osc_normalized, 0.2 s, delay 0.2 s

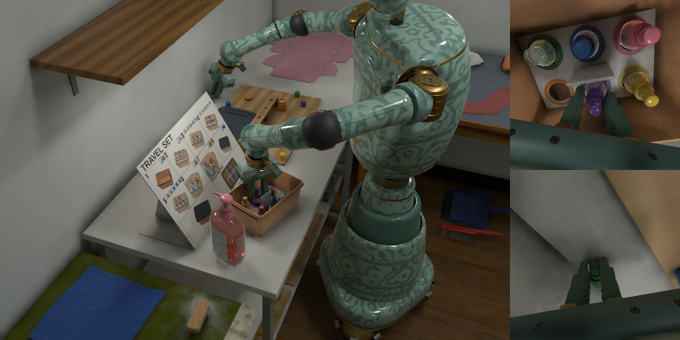R 569 -544 799, 36 -7 -93, -54 80 -27, 14. L 489 140 844, 0 0 -100, 95 31 0, 28. Base. Camera 646 1317 1898, -10 -77 -63, -99 14 -2

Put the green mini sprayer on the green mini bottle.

[0.000, 0.000, 0.000, 0.000, 0.000, 0.000, 1.00, 0.002, 0.000, 0.061, 0.000, 0.000, 0.000, 0.49, 0.000, 0.000, 0.000]
